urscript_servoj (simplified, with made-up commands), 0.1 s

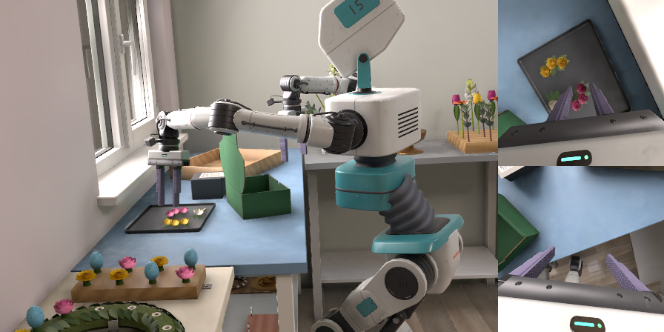R joints 105 38 -88 107 -75 97 -110, 416 -144 121, 0 0 -100, 0 -100 0, 128. L joints 105 34 -114 58 100 -89 119, 591 357 53, -3 17 -99, 99 15 0, 44. Torso joints 209. Base. Camera -704 1744 543, 56 -80 -20, -82 -56 -7
right: servoj([1.8327, 0.6675, -1.5435, 1.8748, -1.3164, 1.6877, -1.9160])
right: rq_move(0)
left: servoj([1.8327, 0.5886, -1.9948, 1.0054, 1.7518, -1.5450, 2.0842])
left: rq_move(168)
set_torso([0.209])
set_base([0.000, 0.000, 0.0000])

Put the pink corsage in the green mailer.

left: servoj([1.8041, 0.5993, -1.9881, 1.0051, 1.7490, -1.5218, 2.0751])
left: rq_move(174)
set_base([0.000, 0.000, 0.0004])
